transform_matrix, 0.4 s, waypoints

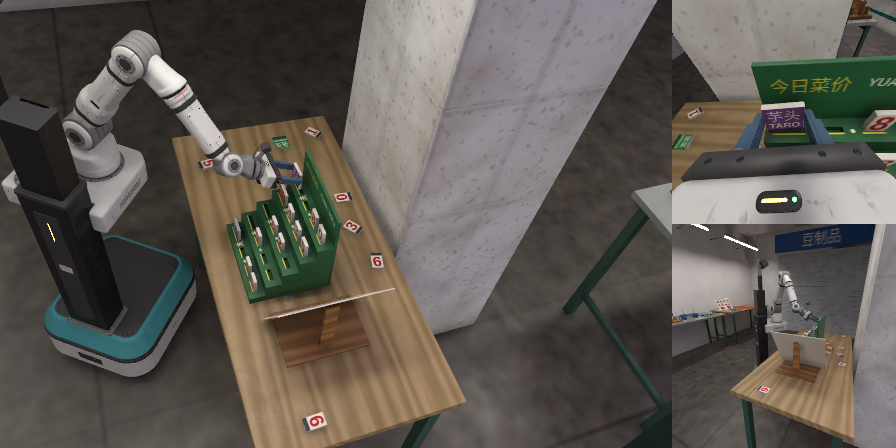R 157 -630 253, 58 -69 -43, -76 -65 2, 57. Base. Camera -1071 -1005 1572, 63 11 -77, 30 -95 11
matrix: 0.294 -0.760 0.580 0.157 -0.311 -0.649 -0.694 -0.630 0.904 0.024 -0.427 0.253; gripper: 0.057
base: 0.000 0.000 0.000

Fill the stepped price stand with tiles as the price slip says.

matrix: 0.242 -0.794 0.558 0.156 -0.327 -0.608 -0.723 -0.639 0.913 -0.008 -0.407 0.249; gripper: 0.047
